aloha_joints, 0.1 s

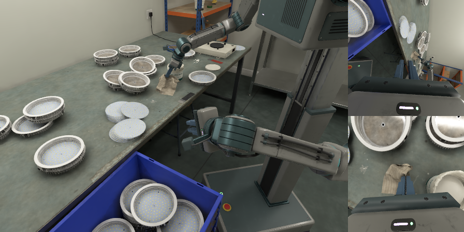R joints -23 50 101 32 -51 -147, 422 -546 834, 44 -13 -89, -29 -96 0, 2. L joints -3 22 115 75 -80 -151, 463 171 1003, 24 -83 -51, 10 -50 86, 12. Torso joints 880. Camera 607 657 1412, -15 -79 -59, -98 19 -1
[-0.046, 0.386, 2.012, 1.316, -1.400, -2.633, 0.11, -0.393, 0.872, 1.760, 0.565, -0.884, -2.570, 0.02, 0.880]

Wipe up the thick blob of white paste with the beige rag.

[-0.046, 0.387, 2.012, 1.317, -1.400, -2.634, 0.11, -0.394, 0.881, 1.740, 0.570, -0.875, -2.564, 0.04, 0.880]
